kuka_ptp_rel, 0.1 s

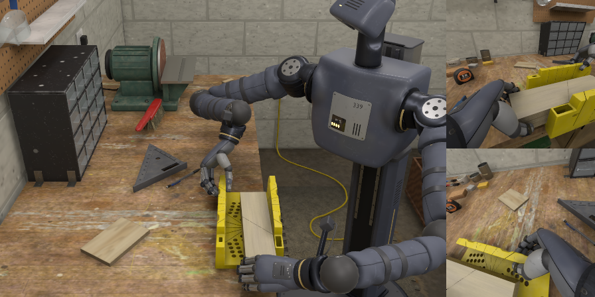R joints 51 56 -51 136 44 -86 132, 498 -175 75, 28 67 -69, 67 -65 -36, 19, tips 15 29 124, 21 61 125, 4 66 125, -12 70 122, -28 70 109. L joints 54 30 -39 68 104 -71 -21, 626 86 46, -32 -56 -77, -70 69 -21, 66, tips 17 -8 125, 21 -90 125, 4 -88 125, -13 -86 122, -28 -85 109. Torso joints 656. Camera 1267 602 842, -61 -61 -50, -71 71 0

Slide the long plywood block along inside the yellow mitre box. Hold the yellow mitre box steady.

R: PTP_REL {A1 -0.02, A2 0.06, A3 0.03, A4 0.06, A5 0.02, A6 0.02, A7 0.02}
R: GRIP(3.7)
R: SET_thumb({thumb_x -1.0, thumb_y -7.7, thumb_z 3.8})
R: SET_index({index_x 0.2, index_y 2.6, index_z 1.6})
R: SET_middle({middle_x 0.0, middle_y 1.4, middle_z 0.9})
L: PTP_REL {A1 1.43, A2 -0.76, A3 0.22, A4 -3.64, A5 0.21, A6 -1.41, A7 -1.97}
L: GRIP(51.1)
